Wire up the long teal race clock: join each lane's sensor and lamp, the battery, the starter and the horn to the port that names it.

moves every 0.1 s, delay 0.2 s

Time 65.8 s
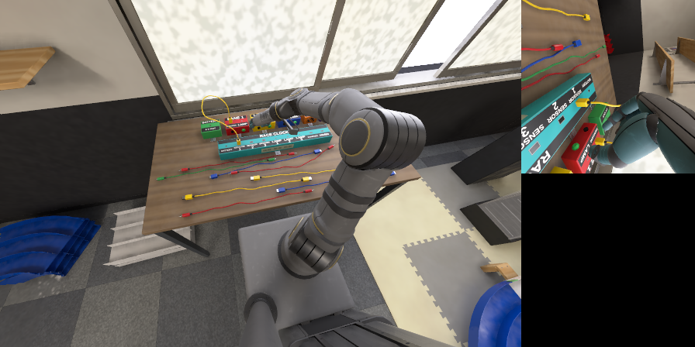C558 R497622380483583553403494479015t513520604i513559605m505537562e544550296

R521504440486480495500
R522508444483474492500
R523510448481470490500
R522512453481469488500
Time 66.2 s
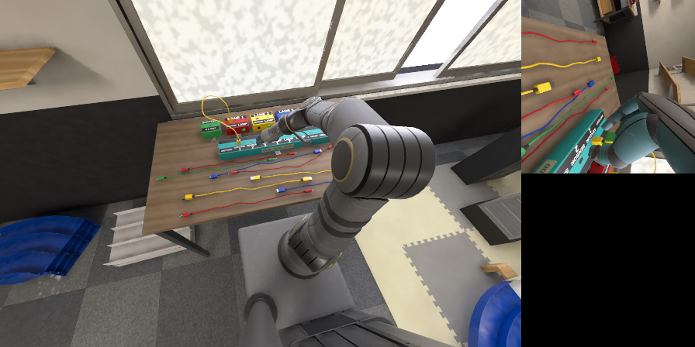C558 R504623358479589541407495463015t513520604i513559605m505537562e535545282

R521513458481468486500
R519513465482468484500
R517513472484467482500
R515513480486468481500
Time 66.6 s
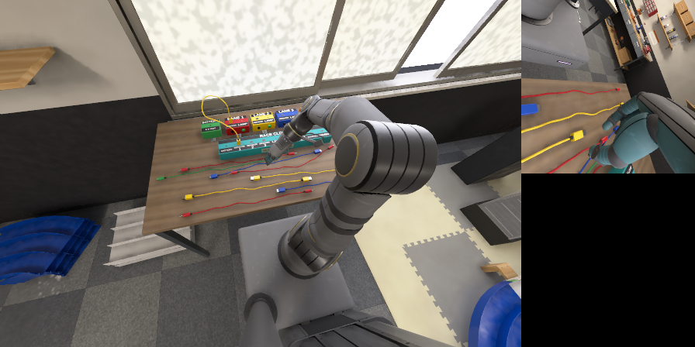C558 R511627341483597514425496434015t513520604i513559605m505537562e537545284

R513514487488468480500
R510514496490468479500
R508514505492468478500
R506514514494469477500
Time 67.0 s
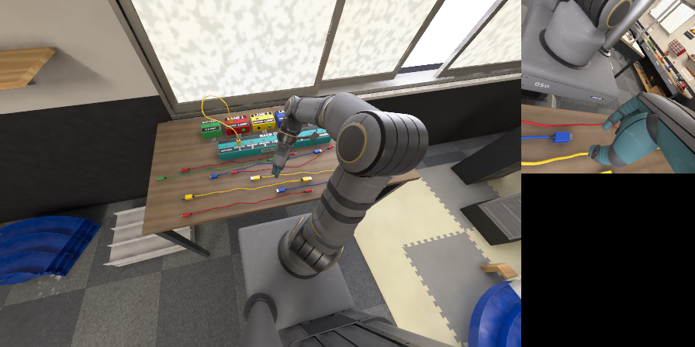C558 R517632333503600495454497411015t513520604i513559605m505537562e541548292

R504515522496469477500
R502515530499469477500
R500515536501469477500
R499515542503469478500
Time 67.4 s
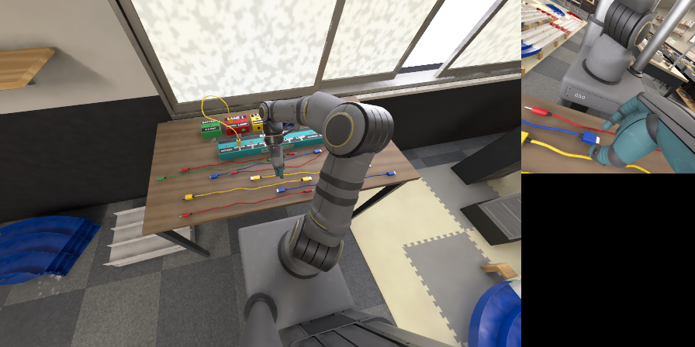C558 R520637338531595494488497401015t513520604i513559605m505537562e541555306

R498515546505469478500
R498515550507470479500
R498514550508471481500
R498512545508475484500
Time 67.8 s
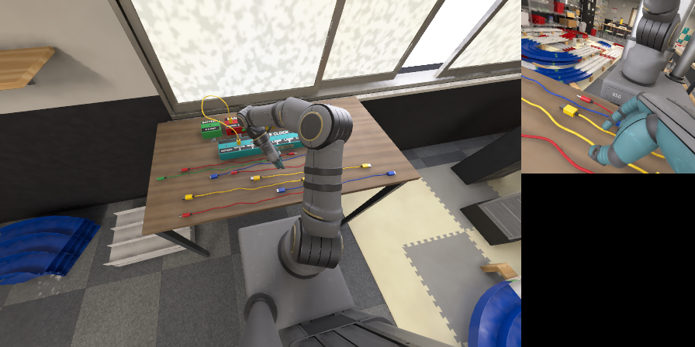C558 R520641352553584512524499403015t513520604i513559605m505537562e533565319

R499509537507480488500
R499505523505488492500
R500502512503494496500
hold
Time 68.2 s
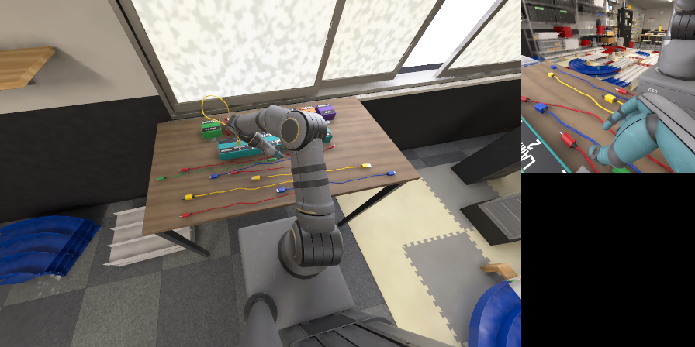C558 R520645368561571534549499413015t513520604i513559605m505537562e524574325

hold
hold
R508504501t500501500
R516508502500500501500t500501500
R525513503t501500500
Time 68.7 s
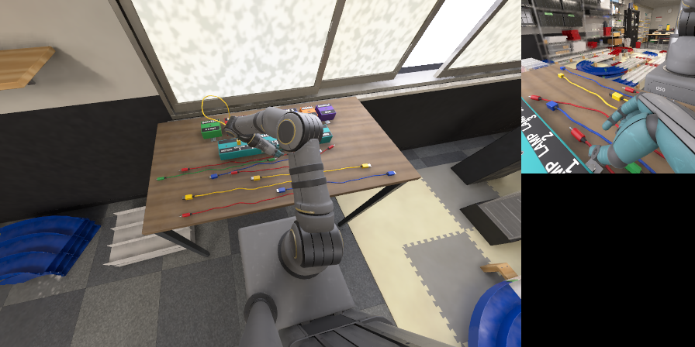C558 R520645370562569537552500415015t513520604i513559605m505537562e522575326

R528516504t500499500
R526517503
R522516503500501500500
R516513502
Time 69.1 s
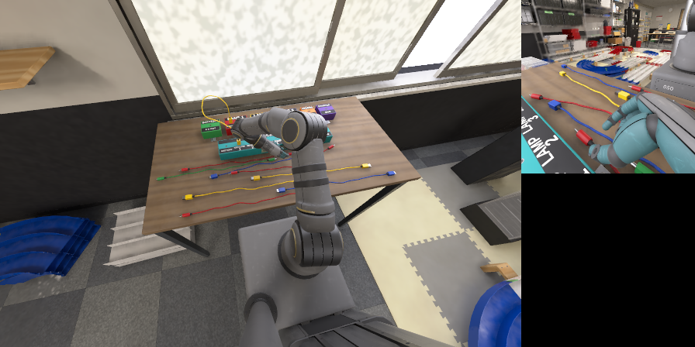C558 R526649371561570537552500415015t513520604i513559605m505537562e525575326

R511510502
R506506501
R503503500t500501500
hold
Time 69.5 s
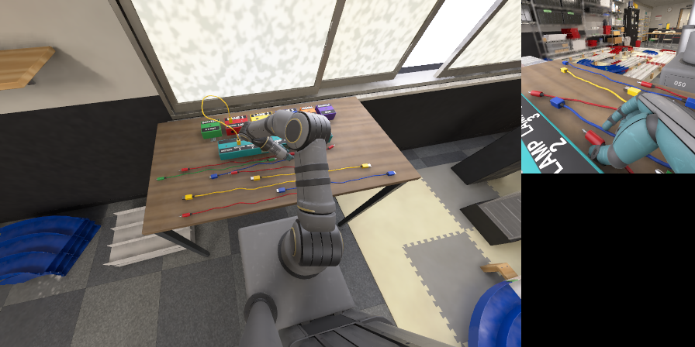C558 R533654371562569537551500414016t513520604i513559605m505537562e528576327

Rt500505500i500496500
hold
Rt499505500
Rt499504500i499496500
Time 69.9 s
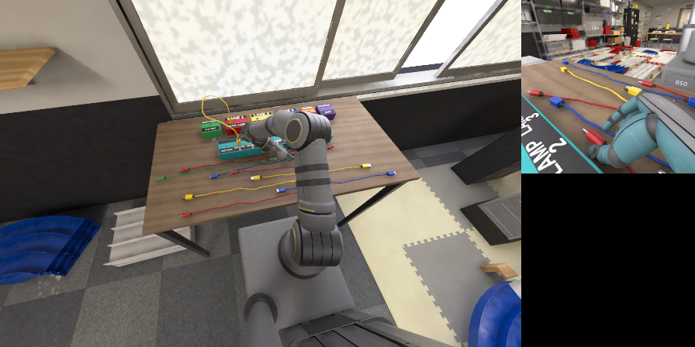C558 R533654371562569537551500414014t513521605i513557605m505537562e528577327

Rt499504500
Rt500505500i499500500
Rt500505500
Rt500505500i500501500
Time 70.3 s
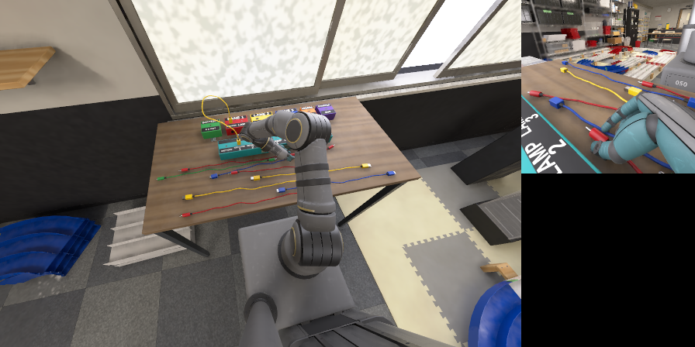C558 R533654371562569537551500414008t513526605i513555606m505537562e528577328

Rt500505500
Rt500505500
Rt500504498i500496499
Rt500509497i501490498m500500498
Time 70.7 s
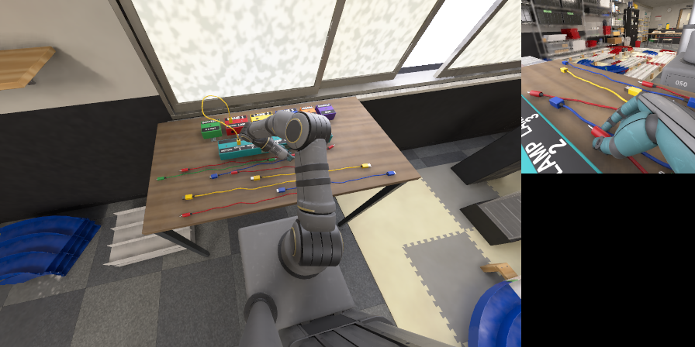C558 R533654371562569537551500414003t513531605i513556605m505537562e528577327

Rt501514495i502485496m500500497
Rt501514495i502484496
R500495502t501513495m500500497
R501484502
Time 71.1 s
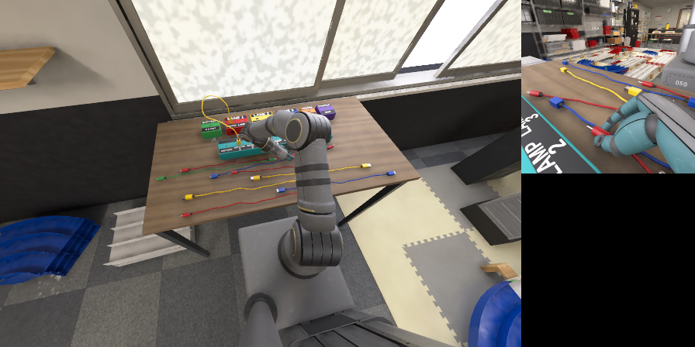C558 R533654371562569537551500414000t513534604i513555605m505537560e528577328

R501472501i502485495m500500497
R500465500t501509497i501489497
R500469500t500506498i500493498m500500498
R500481500m500500498
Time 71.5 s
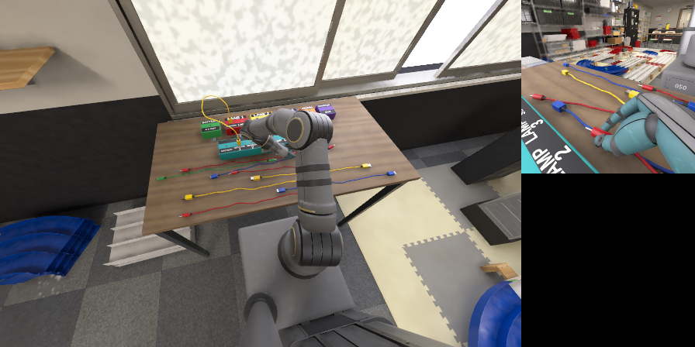C558 R533650371562570537551500414000t513534604i513554606m505537557e528574326

Rt501506498
hold
hold
hold
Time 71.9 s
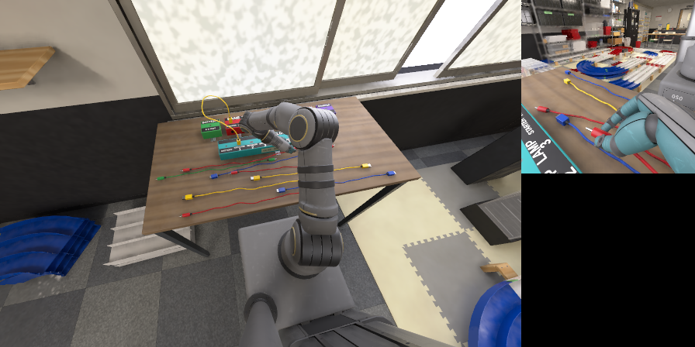C558 R533642371562570537551500414000t512533604i513554606m505537555e529570323

hold
R500491496498506505500
R500482492497512509500e512493495
R501473487496519515500
R501471484495524519500t501506498m500500501
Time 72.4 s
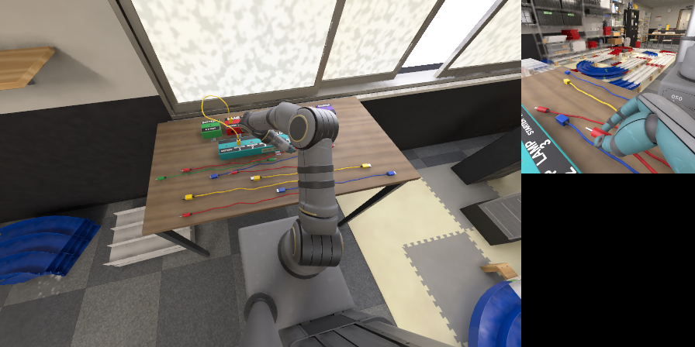C558 R533642371561570536550500414000t512533605i513554606m505537554e529570323

R500474483496527522500t501507498i501492498
R500480484497528523500t501508497m501500500
R500488486500528523500t501510496i502490497m500501499
R500492487501528523500t501511496i502489497m500501498
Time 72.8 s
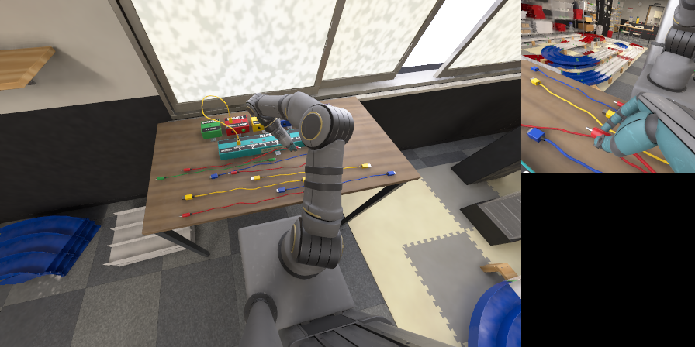C558 R533633365553583518527504404000t512533605i513554606m505537555e535566319

R499496490503528522500i502488496
R498496492505528522500t502511496i502487496
R497497496507528522500
R496497498509527521500i501488496
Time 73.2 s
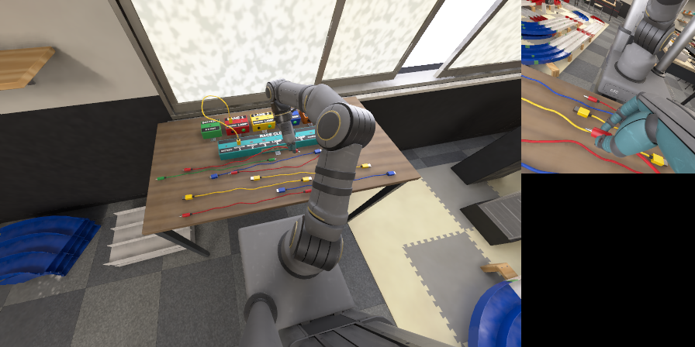C558 R532630360532595504493507401000t512534604i513554606m505538553e542562315

R496498502511527520500
R495499505513527519500
R494499509514526518500
R493498512515526517500
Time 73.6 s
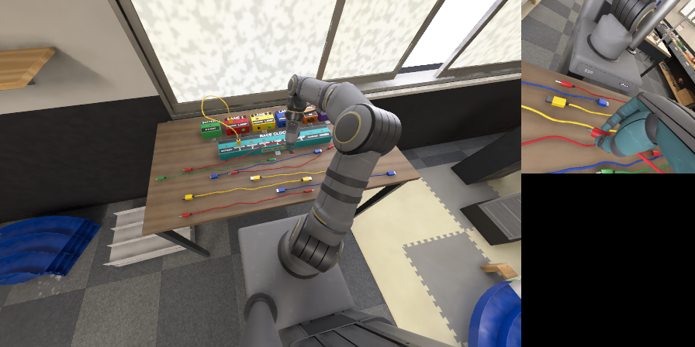C558 R530630359510599507460511409000t512534604i513554605m505538553e548558308

R491498515517526515500
R490499518518526514500
R489499521520525512500
R489500523520525510500
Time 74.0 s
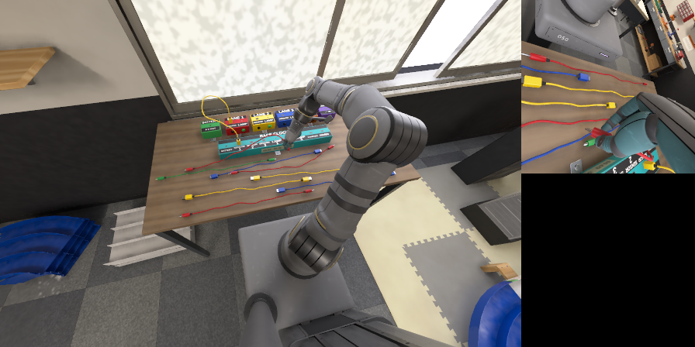C558 R527629364495597524431514429000t512534604i513554605m505538553e550554300

R488500525520524508500
R488502526520522506500
R489504526518518504500
R490507525516514503500
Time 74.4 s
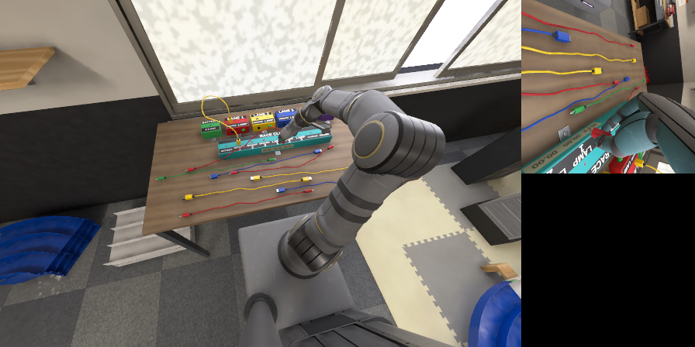C558 R523629372494588547412518456000t512534604i513554605m505538553e548550292

R492511523512509502500
R493514522509505501500
R494515519506502501500
R496513515
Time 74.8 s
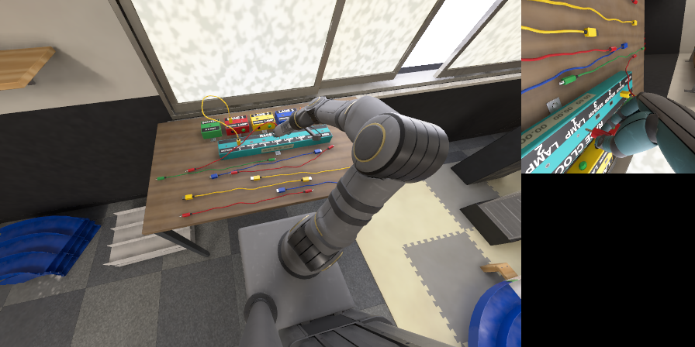C558 R520631381501577564405520477000t512534604i513554605m505538553e548549291

R498508509
R499503504501500500500t502508498i501492498
Rt502505499i501495499
R499500500m500499501
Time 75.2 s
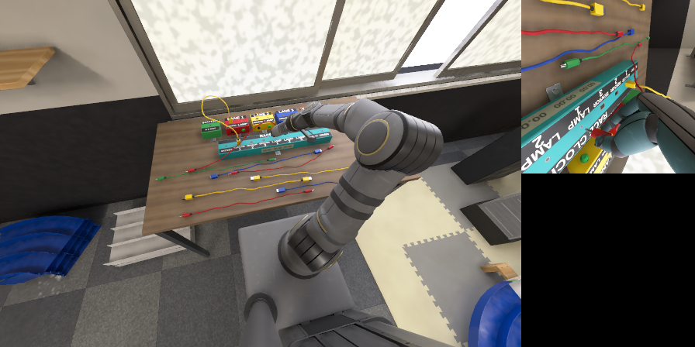C558 R518635387502574567404520480000t512534604i513554605m505538553e552553296

Rm500499502
R500500501499500500500t501506498
R500500501493501499500
R499501502488502497500
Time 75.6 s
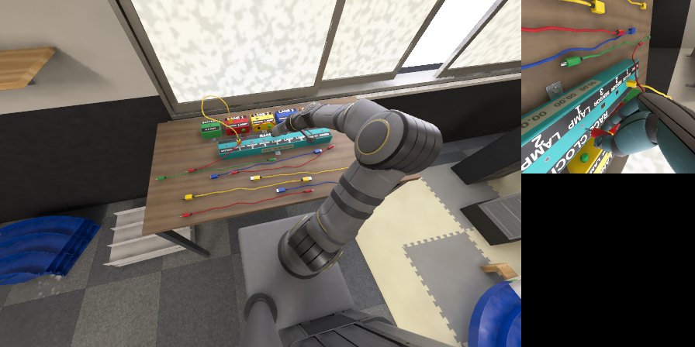C558 R518635387502573568404521480000t512533605i513554606m505537554e552553296

R499501502488502497500
hold
hold
hold
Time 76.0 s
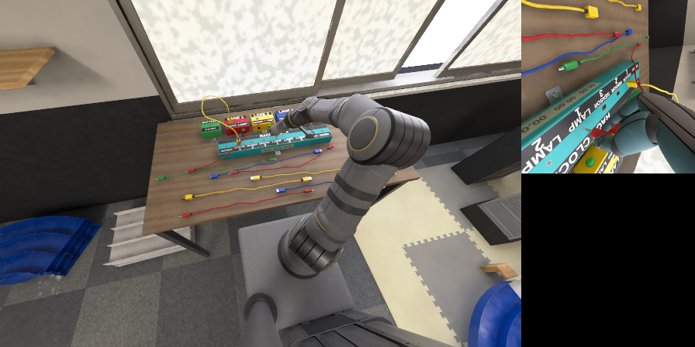C558 R518636387505581559404521479000t512534604i513555606m505537555e550553299

hold
R500501500
R500502500499501499500
R500504500
R500504501
R500505501
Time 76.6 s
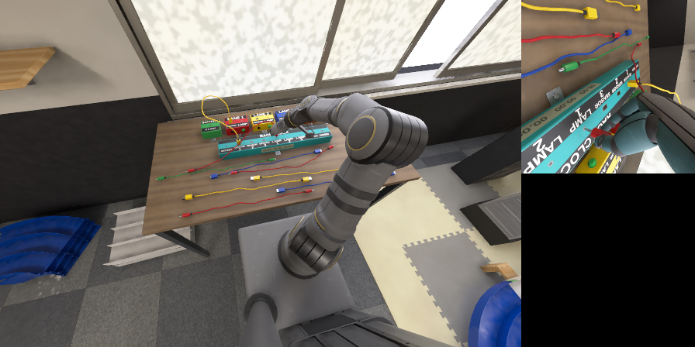C558 R518636387505581558404521480000t512534604i513555606m505537555e549553300

R500505501
R500504500
R501503500
R501502500t502507498i501492498
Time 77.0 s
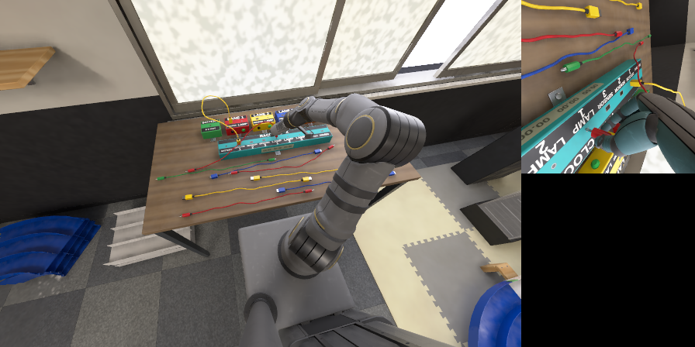C558 R518638387506582557404521480000t512534604i513554606m505537555e549554301

Rt502508497i501491497
R500500500t503510497i502489497m500501499
Rt503511496
Rm500501498
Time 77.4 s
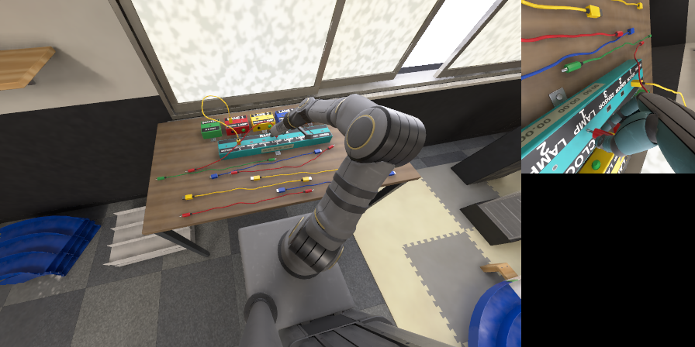C558 R518638387506582558404521480000t512534604i513554605m505537555e549554301

Rt502510496i501489497
R501500501
hold
Rt502506498i501492498
